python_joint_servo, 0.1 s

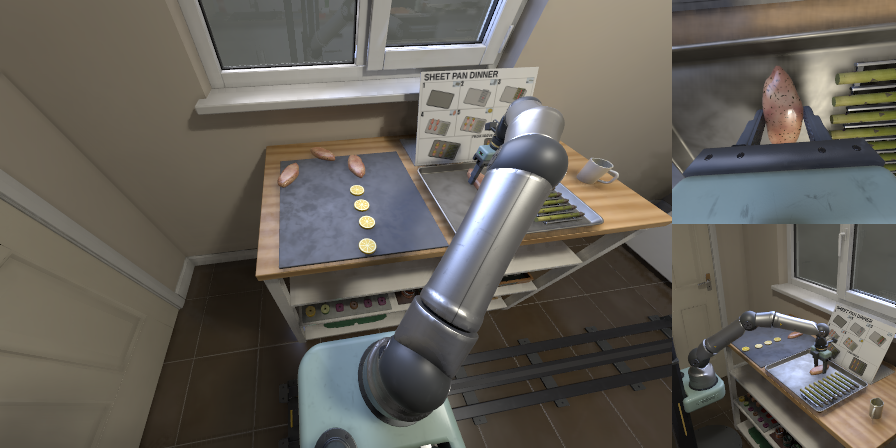R joints 44 47 4 57 -3 76 -40, 533 -440 21, -1 0 -100, 0 -100 0, 54. Torso joints 352. Base. Head -8 51. Camera 8 139 518, 63 -9 -77, -15 -99 0
arm.servo_j([0.761, 0.818, 0.069, 0.996, -0.054, 1.334, -0.703])
arm.gripper.move(0.054)
torso.move(0.352)
base.move(0.000, 0.000, 0.000)
head.move(-0.147, 0.885)

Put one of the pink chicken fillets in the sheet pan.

arm.servo_j([0.759, 0.817, 0.068, 1.006, -0.054, 1.324, -0.701])
arm.gripper.move(0.050)
head.move(-0.146, 0.885)
